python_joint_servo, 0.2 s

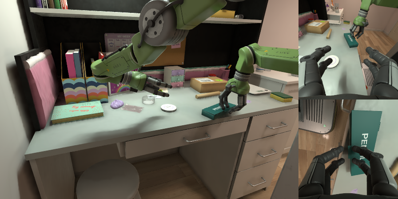R joints -8 -25 9 107 151 99 141, 340 -155 780, 15 4 -99, 95 29 15, 19, tips 18 -18 147, 18 17 146, -18 17 146, -18 -18 146. L joints 30 -3 49 21 113 -142 25, 417 162 890, -5 -94 -33, -100 3 6, 87, tips 18 52 146, 18 -52 147, -18 -52 146, -18 52 147. Torso joints 799. Camera -202 450 1108, 87 -32 -37, -34 -94 2
right.servo_j([-0.140, -0.431, 0.155, 1.860, 2.635, 1.722, 2.460])
right.gripper.move(0.019)
right.move_thumb(0.018, -0.018, 0.147)
right.move_index(0.018, 0.017, 0.146)
right.move_middle(-0.018, 0.017, 0.146)
right.move_ring(-0.018, -0.018, 0.146)
left.servo_j([0.521, -0.061, 0.863, 0.368, 1.970, -2.481, 0.431])
left.gripper.move(0.087)
left.move_thumb(0.018, 0.052, 0.146)
left.move_index(0.018, -0.052, 0.147)
left.move_middle(-0.018, -0.052, 0.146)
left.move_ring(-0.018, 0.052, 0.147)
torso.move(0.799)

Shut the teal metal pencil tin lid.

right.servo_j([-0.136, -0.417, 0.140, 1.830, 2.649, 1.692, 2.468])
right.gripper.move(0.020)
right.move_index(0.018, 0.018, 0.146)
right.move_middle(-0.018, 0.018, 0.146)
left.servo_j([0.519, -0.058, 0.862, 0.367, 1.970, -2.479, 0.432])
left.gripper.move(0.088)
left.move_thumb(0.018, 0.052, 0.147)
